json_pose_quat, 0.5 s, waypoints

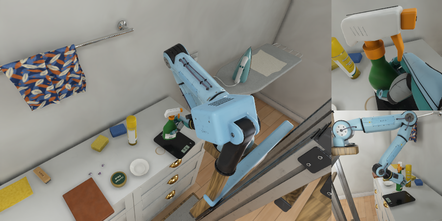R 548 -96 143, 31 63 -71, 90 -44 0, 45, tips 15 17 124, 20 77 125, 4 77 125, -13 76 122, -27 73 109. Camera -37 527 1137, 51 -50 -70, -65 -76 6
{"arm": {"position": [0.548, -0.096, 0.143], "rotation": [0.203, -0.786, -0.486, -0.324], "gripper": 0.045, "thumb": [0.015, 0.017, 0.124], "index": [0.020, 0.077, 0.125], "middle": [0.004, 0.077, 0.125], "ring": [-0.013, 0.076, 0.122], "little": [-0.027, 0.073, 0.109]}}

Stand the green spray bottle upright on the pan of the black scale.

{"arm": {"position": [0.548, -0.127, 0.091], "rotation": [0.192, -0.800, -0.463, -0.330], "gripper": 0.030, "thumb": [0.016, 0.031, 0.122], "index": [0.020, 0.070, 0.124], "middle": [0.004, 0.073, 0.124], "ring": [-0.013, 0.074, 0.122]}}
